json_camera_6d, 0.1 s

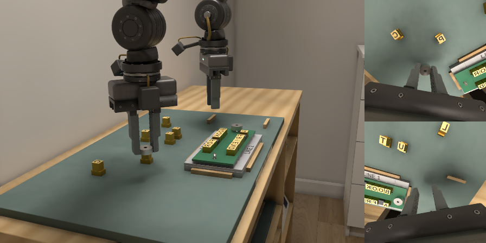R 77 -48 926, 2 96 28, -15 -27 95, 31. L -67 44 676, 2 96 28, 92 -12 37, 23. Base. Camera 307, -3 -96 -28
{"right": {"position": [0.077, -0.048, 0.926], "rotation": [-0.988, 0.065, -0.142, -0.155, -0.275, 0.949], "gripper": 0.031}, "left": {"position": [-0.067, 0.044, 0.676], "rotation": [-0.385, -0.253, 0.888, 0.923, -0.122, 0.365], "gripper": 0.023}, "base": [0.000, 0.000, 0.000]}

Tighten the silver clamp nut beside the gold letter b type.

{"right": {"position": [0.086, -0.047, 0.913], "rotation": [-0.835, 0.172, -0.523, -0.550, -0.222, 0.805], "gripper": 0.031}, "left": {"position": [-0.018, 0.021, 0.677], "rotation": [-0.432, -0.239, 0.870, 0.902, -0.139, 0.410], "gripper": 0.000}, "base": [0.000, 0.000, 0.000]}
